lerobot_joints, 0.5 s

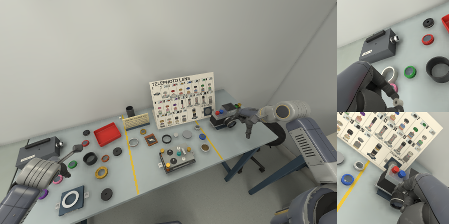R joints 83 59 -73 96 64 -71 -8, 483 -396 191, 0 0 -100, 98 19 0, 70, tips 15 -13 123, 15 102 125, 6 43 74, -10 40 66, -21 39 60. L joints 101 48 -103 119 14 -84 65, 380 392 118, 0 0 -100, -68 -73 0, 3, tips 15 -32 125, 16 -56 126, 6 -45 63, -11 -42 56, -22 -42 51. Torso joints 688. Base. Camera 113 -10 702, 70 -8 -71, -11 -99 0
{"right_j1.pos": 82.9, "right_j2.pos": 58.7, "right_j3.pos": -72.7, "right_j4.pos": 95.8, "right_j5.pos": 64.1, "right_j6.pos": -71.3, "right_j7.pos": -7.9, "right_grip.pos": 73, "right_thumb_x.pos": 15.4, "right_thumb_y.pos": -12.6, "right_thumb_z.pos": 122.9, "right_index_x.pos": 15.4, "right_index_y.pos": 102.3, "right_index_z.pos": 124.8, "right_middle_x.pos": 6.3, "right_middle_y.pos": 43.4, "right_middle_z.pos": 74.3, "right_ring_x.pos": -9.9, "right_ring_y.pos": 40.3, "right_ring_z.pos": 65.8, "right_little_x.pos": -21.5, "right_little_y.pos": 38.5, "right_little_z.pos": 59.7, "left_j1.pos": 101.0, "left_j2.pos": 48.1, "left_j3.pos": -103.5, "left_j4.pos": 118.6, "left_j5.pos": 13.5, "left_j6.pos": -83.9, "left_j7.pos": 64.9, "left_grip.pos": 3, "left_thumb_x.pos": 15.0, "left_thumb_y.pos": -32.2, "left_thumb_z.pos": 124.7, "left_index_x.pos": 16.0, "left_index_y.pos": -55.6, "left_index_z.pos": 126.1, "left_middle_x.pos": 6.3, "left_middle_y.pos": -44.7, "left_middle_z.pos": 62.9, "left_ring_x.pos": -10.6, "left_ring_y.pos": -42.4, "left_ring_z.pos": 55.9, "left_little_x.pos": -22.2, "left_little_y.pos": -42.1, "left_little_z.pos": 50.7, "t1.pos": 688.1, "forward.pos": 0.0, "left.pos": 0.0, "turn_left.pos": 0.0}

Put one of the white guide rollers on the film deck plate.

{"right_j1.pos": 82.8, "right_j2.pos": 58.8, "right_j3.pos": -72.5, "right_j4.pos": 95.7, "right_j5.pos": 63.6, "right_j6.pos": -71.3, "right_j7.pos": -7.0, "right_grip.pos": 74, "right_thumb_x.pos": 15.1, "right_thumb_y.pos": -11.9, "right_thumb_z.pos": 123.5, "right_index_x.pos": 15.4, "right_index_y.pos": 105.7, "right_index_z.pos": 123.5, "right_middle_x.pos": 6.1, "right_middle_y.pos": 42.8, "right_middle_z.pos": 74.5, "right_ring_x.pos": -9.6, "right_ring_y.pos": 40.0, "right_ring_z.pos": 66.7, "right_little_x.pos": -21.2, "right_little_y.pos": 38.6, "right_little_z.pos": 59.7, "left_j1.pos": 91.4, "left_j2.pos": 49.3, "left_j3.pos": -107.6, "left_j4.pos": 124.2, "left_j5.pos": 17.0, "left_j6.pos": -78.9, "left_j7.pos": 56.0, "left_grip.pos": 0, "left_thumb_x.pos": 15.9, "left_thumb_y.pos": -43.2, "left_thumb_z.pos": 121.2, "left_index_x.pos": 18.1, "left_index_y.pos": -45.3, "left_index_z.pos": 122.8, "left_middle_x.pos": 6.3, "left_middle_y.pos": -44.6, "left_middle_z.pos": 62.7, "left_ring_x.pos": -10.8, "left_ring_y.pos": -42.7, "left_ring_z.pos": 55.6, "left_little_x.pos": -21.8, "left_little_y.pos": -42.1, "left_little_z.pos": 50.7, "t1.pos": 687.8, "forward.pos": 0.0, "left.pos": 0.3, "turn_left.pos": 0.0}
